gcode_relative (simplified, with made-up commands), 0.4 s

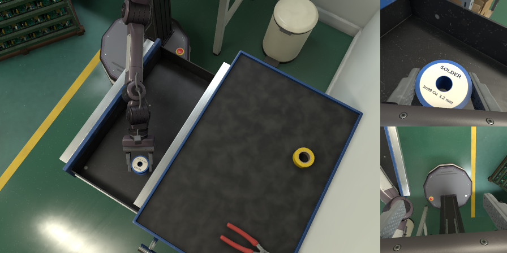R 376 16 1241, 0 0 -100, 0 -100 0, 110. L 664 475 764, 67 41 -62, 52 -85 0, 66. Camera 828 765 2081, -28 -16 -95, -51 86 1

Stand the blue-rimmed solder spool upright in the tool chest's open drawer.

T1 G91 G1 X0.0 Y-0.1 Z0.0
T2 G91 G1 X4.7 Y-0.4 Z-16.6 A-0.1 B-0.3 C-0.8 S55.5
